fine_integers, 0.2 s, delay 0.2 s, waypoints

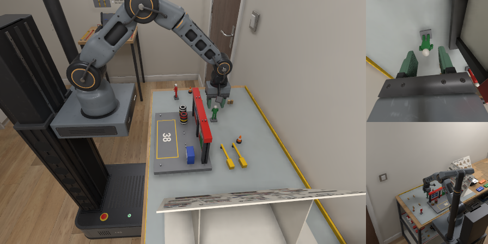R 559 17 99, 0 1 -100, -100 -3 0, 48. Base. Camera 375 -661 609, 4 74 -67, 100 -5 1
55862,1652,9946,-22574,21815,98,4819,0,0,0

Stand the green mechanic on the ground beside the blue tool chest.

55874,1662,6630,-22568,21805,85,4819,8,1,3
